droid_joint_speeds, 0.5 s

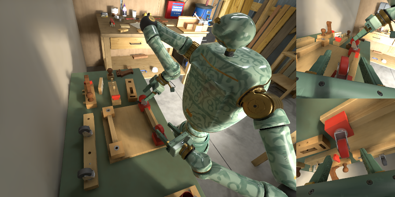R joints 125 24 -121 142 -149 100 -75, 402 -133 131, 58 -15 -80, 25 97 1, 66. L joints 23 63 -40 124 -44 30 -99, 401 116 134, 28 -96 -6, -96 -28 -3, 66. Torso joints 307. Base. Camera 664 425 671, -33 -66 -68, -93 36 11

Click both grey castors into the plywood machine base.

[-0.04, -0.05, 0.02, -0.39, 0.07, -0.20, -0.28, 0.40, 0.77, 0.07, -0.36, -0.12, -0.61, 0.25, 0.37, 0.40, -0.002, 0.000, 0.000, 0.000]
